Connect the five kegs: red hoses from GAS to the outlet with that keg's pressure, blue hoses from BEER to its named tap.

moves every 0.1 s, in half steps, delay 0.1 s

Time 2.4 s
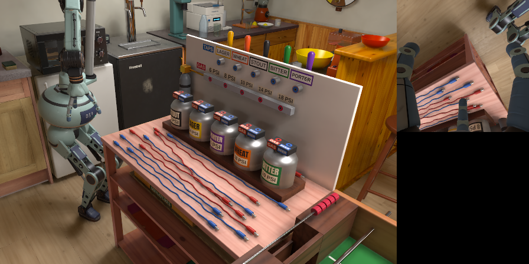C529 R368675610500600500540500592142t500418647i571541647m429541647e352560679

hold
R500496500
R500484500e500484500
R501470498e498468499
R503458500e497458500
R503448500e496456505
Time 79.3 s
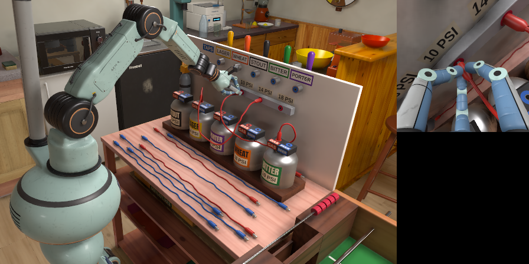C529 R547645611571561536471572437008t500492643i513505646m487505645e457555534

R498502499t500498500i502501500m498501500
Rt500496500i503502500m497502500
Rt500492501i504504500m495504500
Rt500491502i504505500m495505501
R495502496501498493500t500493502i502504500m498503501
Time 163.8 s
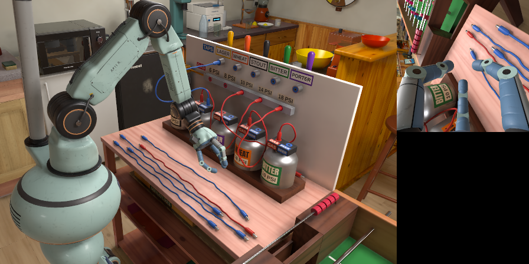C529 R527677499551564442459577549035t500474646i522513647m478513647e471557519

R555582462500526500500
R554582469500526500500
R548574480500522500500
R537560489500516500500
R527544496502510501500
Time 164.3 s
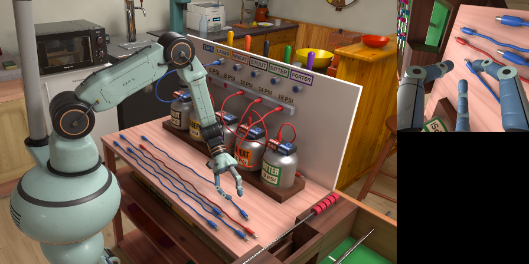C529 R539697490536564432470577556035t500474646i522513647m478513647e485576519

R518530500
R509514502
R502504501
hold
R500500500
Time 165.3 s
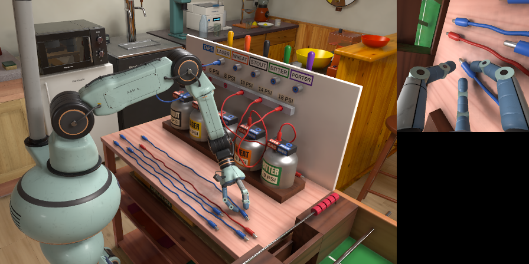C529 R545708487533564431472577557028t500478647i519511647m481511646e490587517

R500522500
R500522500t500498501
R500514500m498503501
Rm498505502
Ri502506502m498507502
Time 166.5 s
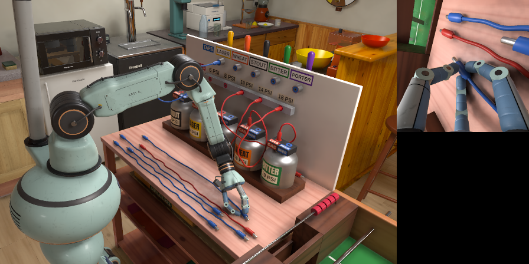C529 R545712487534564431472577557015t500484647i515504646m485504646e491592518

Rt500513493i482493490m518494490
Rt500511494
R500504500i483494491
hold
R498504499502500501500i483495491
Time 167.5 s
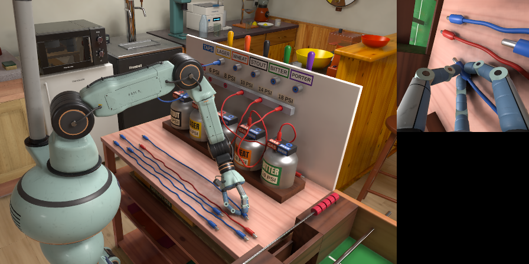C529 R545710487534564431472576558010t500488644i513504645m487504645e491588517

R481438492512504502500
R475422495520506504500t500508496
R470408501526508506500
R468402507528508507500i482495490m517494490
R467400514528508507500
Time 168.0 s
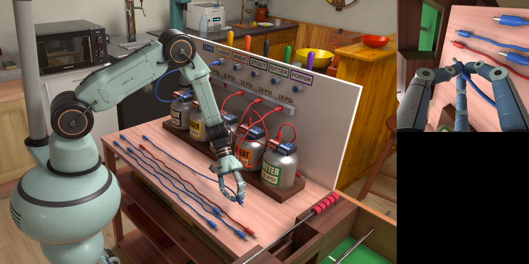C529 R538690486529576442473565571010t500488644i513504645m487504645e480561509

R468402520529510506500
R470404524529510506500
R470406530529508506500
R469408534530508507500m518494490
R471412541529508509500
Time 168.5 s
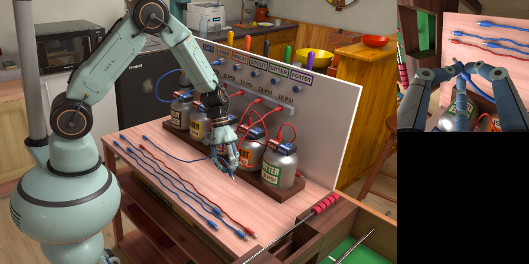C529 R530664494521590463476542588010t500488644i513504645m487504645e460539500

R475412549530508507500
R481418560529508506500t500507496
R485426568529508506500
R493434577530508507500
R499442585530508507500
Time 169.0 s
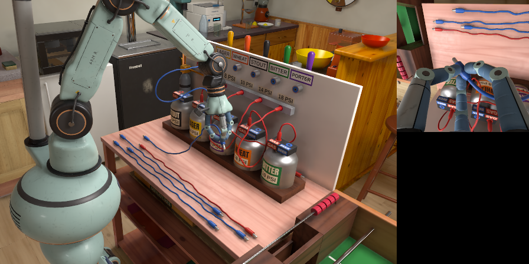C529 R524644507516597484481519596010t500488644i513504645m487504645e447531496

R504452592530508507500
R507462594530508507500
R513470597530508507500t500505498i481495490
R519478599530508507500t500502499i481495489m519495489
R522486602532508506500t500501500m520495489
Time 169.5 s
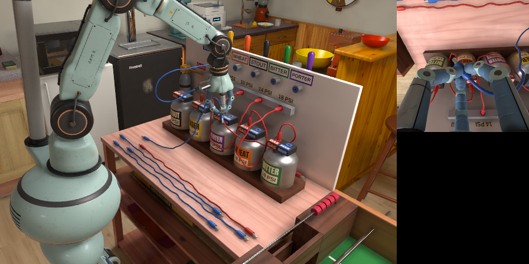C529 R525631535509599512490488599008t500492642i513504645m486503645e447531499

R522494602532508506500m520496489
R525500601532508506500
R526508600532508506500i480496489
R527520598532508506500
R527532596532508506500m521497489
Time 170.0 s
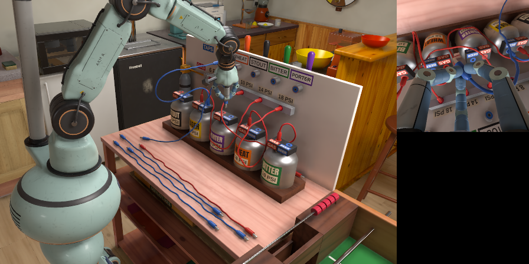C529 R531630560506593536498464593008t500491643i513504645m486503645e454536504

R528550586531508503500
R529564574530508504500t500501500
R523568553526506503500
R517564535519504503500i479496488
R512548520512502502500m522497488
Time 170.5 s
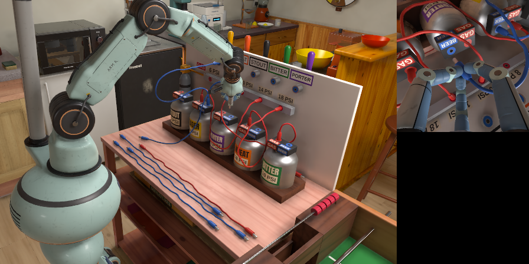C529 R538645582506581559506441580008t500491643i513504645m487503645e468550512

R508534512
R505518504t500500501m521498488
R502508501i479497488m521498489
hold
Rt500499500
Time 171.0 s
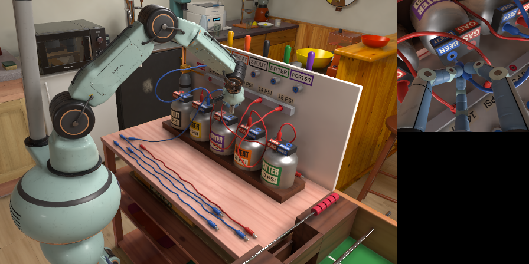C529 R540651584505579562507438578008t500491643i513504645m487504644e471553513

hold
hold
R500502500t500499501
R502504501500500503500
R502506501
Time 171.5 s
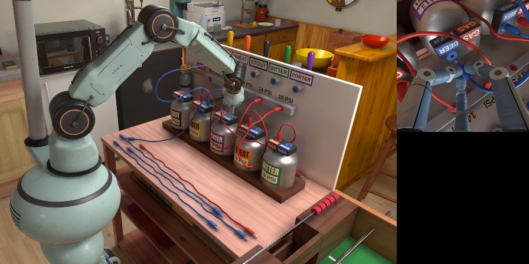C529 R540651584505579562507438578008t500491643i513504645m487504644e471553513

R502506501499500504500i479498488
R502504501m522498488
R500504500i478498488
R500506500
R500512500
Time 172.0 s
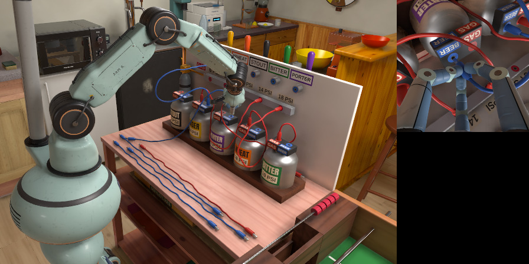C529 R540653584503579561509439578008t500491643i513504645m487504644e472555513

R500516500
R500518500
R498516499t500498501m522498488
R498520499m522498488
Rt500499500
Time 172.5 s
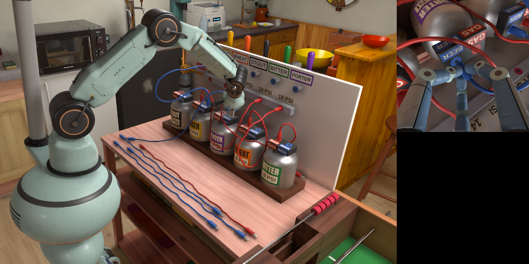C529 R540656584504579561509438578009t500490644i513505645m487505644e474556514

Rt500507495i484493491m516493491
hold
hold
Rt500503499i482494490
R500504500t500501500i491497496m509497496
R500500500t500499500i500500501m501500500
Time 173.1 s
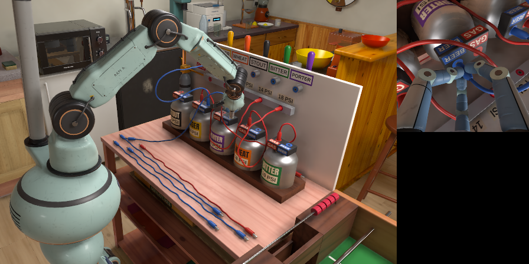C529 R540657584504579562509438578007t500493641i513504645m487505644e474557514

R500498500t500498500i502501500m498501500
Rt500496500i503502500m497502500
hold
hold
R500496503494500501500t500496501i501502500m499501500
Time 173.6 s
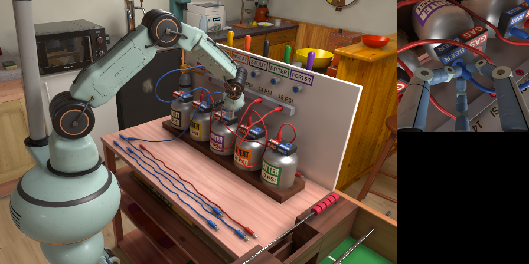C529 R540657584503579561509439578015t500489642i517506645m484506644e474556514

R501490506482502500500t500493503i501503501m499503501
R501488508472502500500t500492504i501504501m498503502
R502486510469502500500t500494503i501503501m498503502
R502486510467502502500t500496502
R502486510467502502500
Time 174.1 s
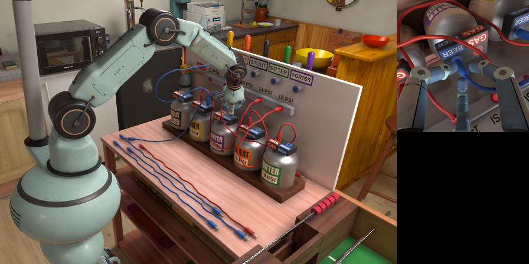C529 R540654586503591541510459591025t500480646i518510646m482510646e471557519

R502490507476502501500
R500494503488502498500t500499500
hold
R500500500500500500500
hold
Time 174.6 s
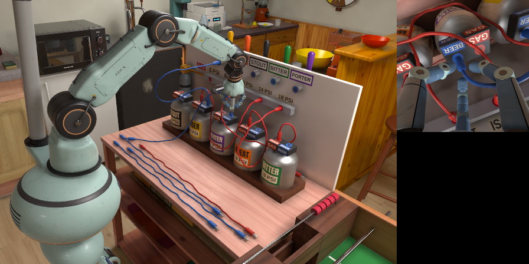C529 R540652586504595531511469594026t500479646i518510646m482510647e471558522

hold
Rt500504500i496498500m504498500
R499500502
Rt500504500m505498500
R499502502t500504500i496498500m505498500
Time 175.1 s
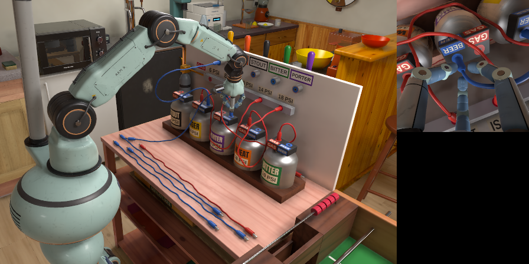C529 R540652586504595531511469594019t500482646i515509646m485509647e471559522

Rt500504500i496498500m504498500
R500502500t500499500i496498500m504497500
R501504498t500498500i496498500m505497500
R500506497i496498500m505497500
R500508497i501500500m505497500
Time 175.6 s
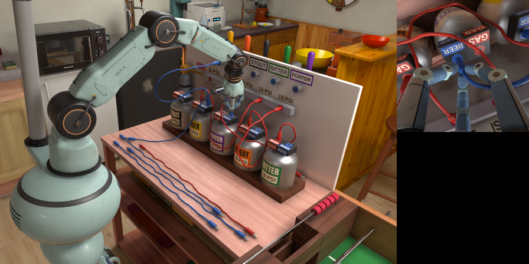C529 R540653586504595531511469594011t500483646i511506647m491505647e471559522

R500514497t500506498i492495496m509495495
R500520497t500519491i477486484m523487482
R500524497t500520489i475486482m524486480
R500528497t500518490i476486483m523486482
R500532497t500512494i481489488m518489487
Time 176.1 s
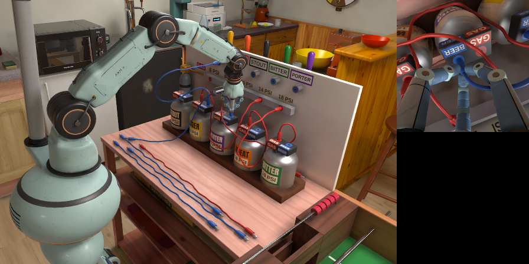C529 R540654586505595532511468594006t500487645i509507646m493505646e471559522

R497534497t500507497i487491493m513491492
R495530496t500503499i492493496m509493495
R498530496t500504498i491491495m510492494
Rt500505498i490490494m512491493
Ri488489493m513490492
Rt500506497m514489492
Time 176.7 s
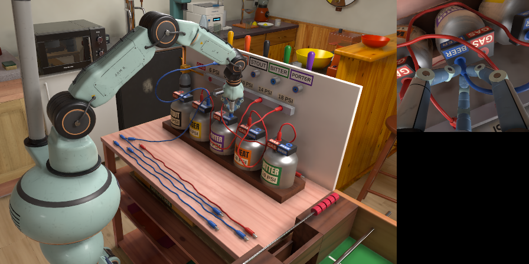C529 R540656586505595532511468594008t500488644i509509645m492508646e471559522

Ri487489493
R500512497t500502499i493492496m507493495
R500498497t500493501i504499500m495500499
R500498497t500487502i512503501m487504500
R499496494t500486502i514504501m486506500
R498488490t500492501i513504501
R493478486499500502500i506502500
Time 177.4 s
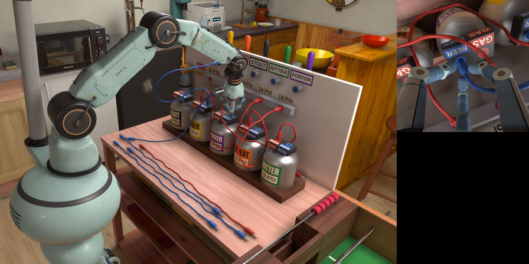C529 R540655585504595531511469594027t500477646i518511646m482510646e471559522

R480466481497502503500i501501500m498501500
R465454476496506505500i499500500
R442450483492512509500
R421450492488518514500
R409456500486522517500
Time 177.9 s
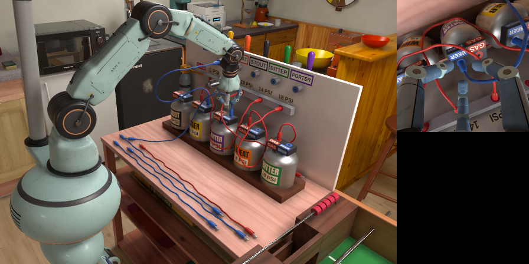C529 R532645580502596528517472595036t500474646i523513646m477513646e464550518

R406464507485526521500
R403472516485526521500
R401476519482526522500
R400480521482526522500
R403484523485526521500
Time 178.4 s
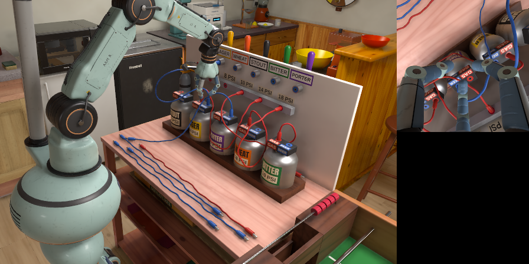C529 R506635582490598515542490590036t500474646i522513646m477513646e452541518

R402490527485526521500
R400496529485526521500
R402506530485526521500
R403514532485526521500
R408526533485526521500
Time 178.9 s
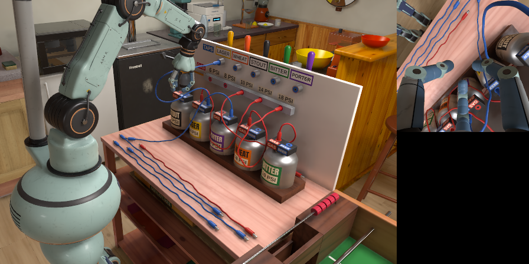C529 R479633589474596505563513577036t500474646i522513646m477513646e444539522

R412536534485526521500
R420548537486526520500
R427558538486526520500
R435570537485526521500
R445576538486524520500
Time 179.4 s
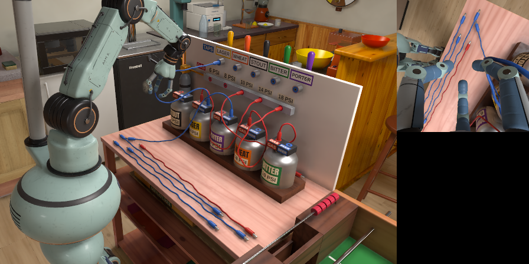C529 R455644598457590500575536556036t500474646i522513646m477513646e443545532

R451582537486526520500
R458586535486526520500
R462588533486526520500
R463590532486526520500
R463592529487526518500
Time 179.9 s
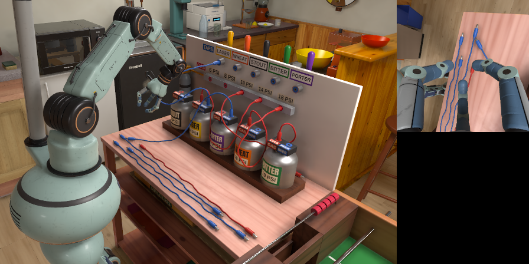C529 R440668609439580500576558527036t500474646i522513646m477513646e448565550

R464594527487526518500
R467596524486528520500
R469594521486526520500
R474582515489522517500
R481568510493518512500
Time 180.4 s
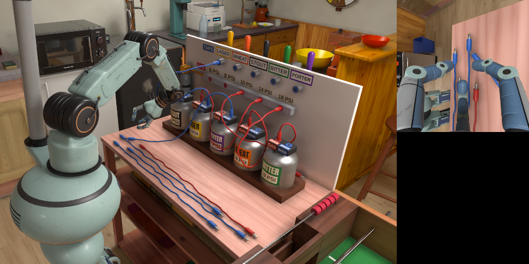C529 R431691615428569505569572502036t500474646i522513646m477513646e451584558

R489550504495512506500
R493536502497506503500
R496518502
hold
hold
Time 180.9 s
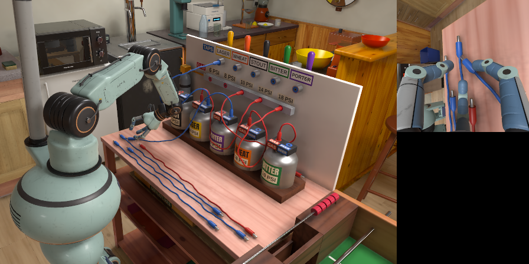C529 R427704617424564509564577492036t500474646i522513646m477513646e452595561

hold
R486514498t500504500i496498500m503498500
R471528497
R477532499t500504500i496498500
R492526501t500500501i500499500
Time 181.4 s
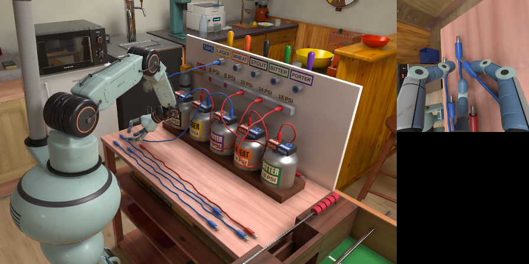C529 R423708616424564508564577493030t500478646i520511647m479512646e451597562

R500522500t500506498i493495497m507496497
R503520500t500501500i499499500m502499500
R500514500t500506498i492496497m507497498
Rt500510496i487495494m512496495
Rt500498501i502506502m498505503
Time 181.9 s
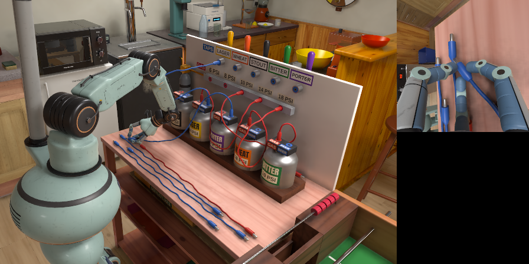C529 R423712616424564509564577493017t500483645i515505644m485505644e451601563

Ri505508503m496508504
Rt500493503i506509504m495509505
Rt500497501i506510504m495510504
R500506500t500505500i503506503m496506503
R500510500i502505502m497505502
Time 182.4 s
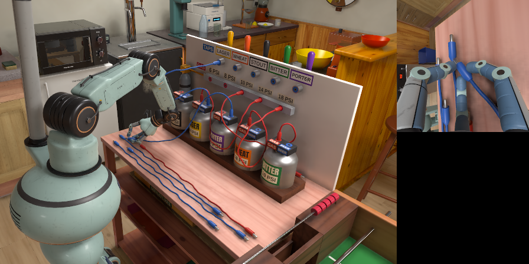C529 R423712617424564509564577493020t500479647i515506645m485506645e451601563

Rt500506500i502504502
R500510500t500501499i499503501m501503501
Rt500506497i493500498m508500498
Rt500511493i486496493m515497493
R498504499t500514493i484496492m517496492
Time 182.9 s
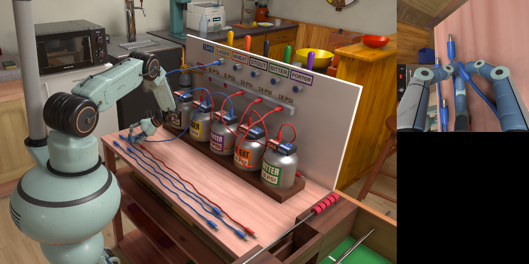C529 R423712617424564509564577493014t500484646i514503644m486503644e451602563

R498496499t500513493
R500486500
R501476498500502500500t500509495i484495492m516495492
R504464495500504500500t500507497i484494491m516494491
R508448491500510500500t500506497
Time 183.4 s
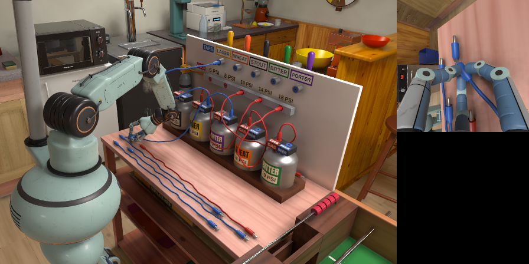C529 R424707616424564510564577492010t500489644i513505644m487504644e451596562

R514430486500516500500
R522414477502524501500i483494491
R531408469502530501500m517494491
R538408461500532500500
R539414460500530500500m517494490
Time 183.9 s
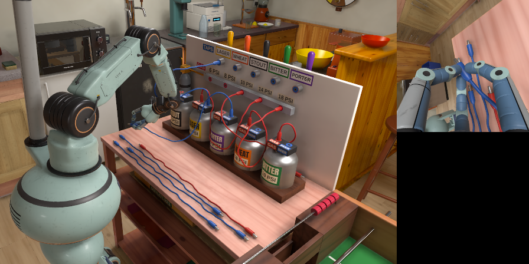C529 R430687611428564526561577479010t500489644i513505644m487504644e453576554

R543416458500530503500t500506497
R547418456500530503500i483495490
R550420453500532500500
R550422453500532500500t500505497
R550424453500530500500
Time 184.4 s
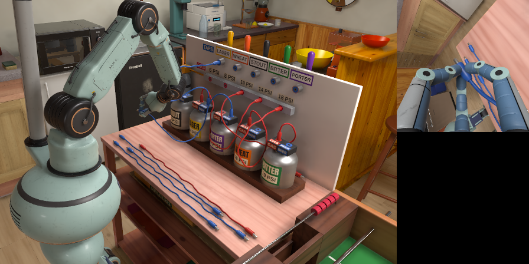C529 R444662598441563549550577461010t500489644i513505644m487504644e452549530

R552426453500530500500i482495490
R557428451499532502500m518495490
R559434451499530502500t500505498
R562436450500530500500
R552448463500526500500
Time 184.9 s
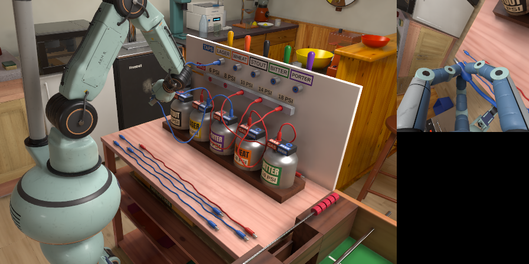C529 R461643585458563565536578448010t500489644i513505644m487504644e446534510

R525476482
R505496497500502500500t500510495i484494491m517494491
hold
R500500500
hold
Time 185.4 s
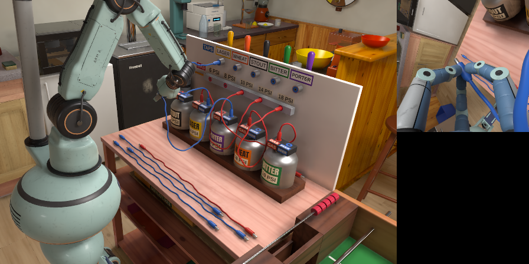C529 R464640583461563567533578446010t500490644i513505644m487504644e444532507

R505496497500502500500
R531476482500514500500
R558456462500526500500
R572450451500530500500
R577454452500532500500
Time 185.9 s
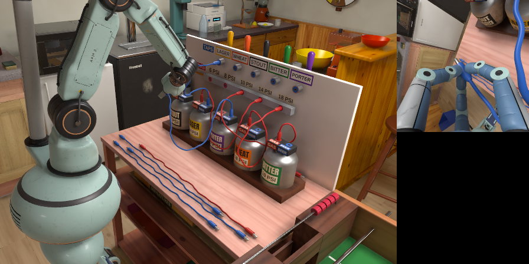C529 R476632576472563573524578442009t500490644i513505644m487504644e440529500

R581458456500532500500
R584462458500532500500
R587468458500532500500
R590472458501532498500
R589476459501532498500
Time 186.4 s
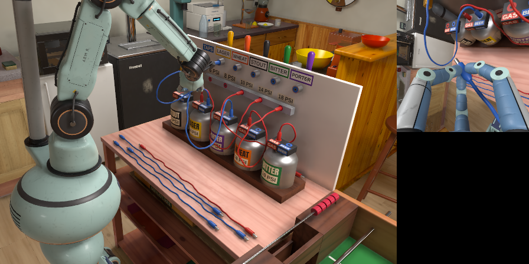C529 R497623565493562578507578438009t500490644i513505644m487504644e438527495

R593480460500532500500
R593484463500532500500
R595486464500534500500
R595486464501534498500
R595486467501532498500
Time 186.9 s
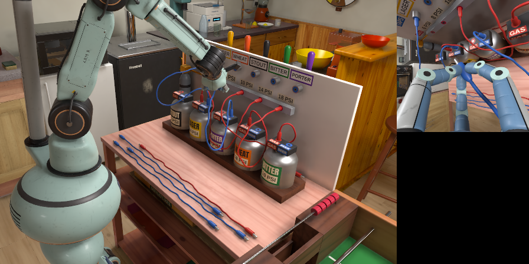C529 R526617553519562577486579440009t500490644i513505644m487504644e444529492

R597488471500532500500
R598490473500534500500
R599490478501534498500
R601492482501534498500
R601496491500534500500
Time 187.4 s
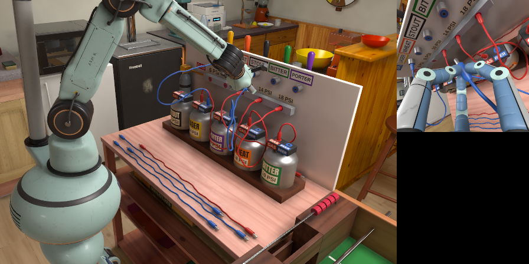C529 R551615547539561569470579447009t500490644i513505644m487504644e451532491

R601500501500532500500
R602506512500532497500
R597512521500532497500
R583518525501526498500
R564520527501518498500m517493491
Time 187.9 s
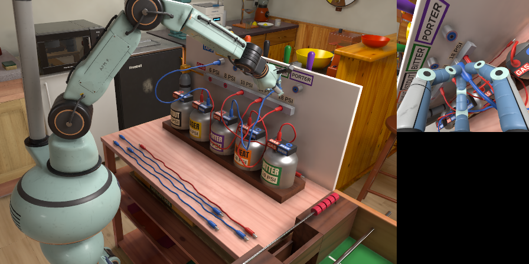C529 R581617549558561554455579459009t500490644i513505644m487504644e466543497

R543518523500512500500
R526514519
R512508510i483493491
hold
hold
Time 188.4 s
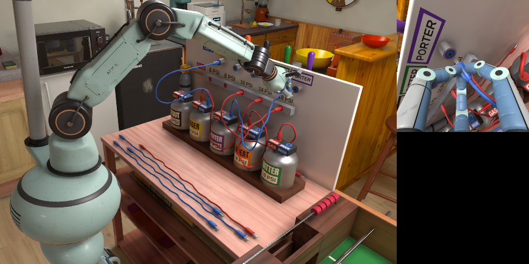C529 R587620552560561551453579461009t500490644i513505645m487504645e471548500

hold
hold
hold
R505500504
R511500509501498498500
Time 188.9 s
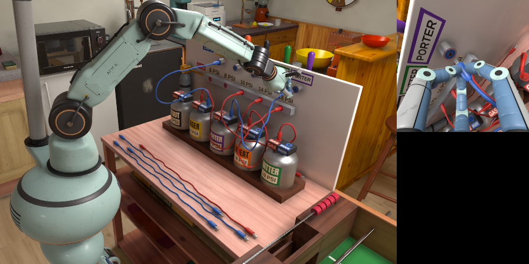C529 R588620552560561551453579461009t500490644i513505645m487504645e471548500

R511500512
R509500510500496500500
R506500508
R505500504
R505498504
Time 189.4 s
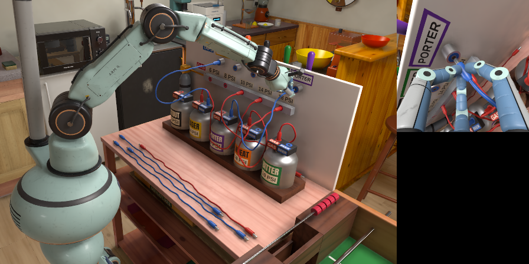C529 R590620555559561553454580460009t500490644i513505645m487504645e474550500

R508500506
R512500510
R514500512
R514500512
R514498512
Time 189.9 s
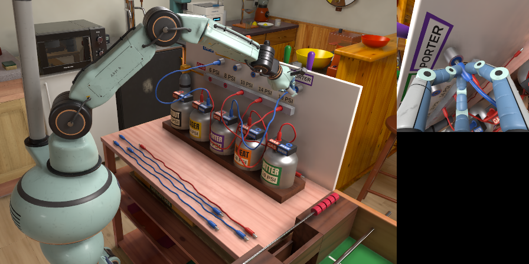C529 R593620557559561553454579460009t500491644i513505645m487505645e476553502

R512500510
Rt500507496
Ri482492490
hold
Rt500509495i479490487m520490488
R505502507t500515491i472487480m527486481
R506504508t500516490i472486479m528485480
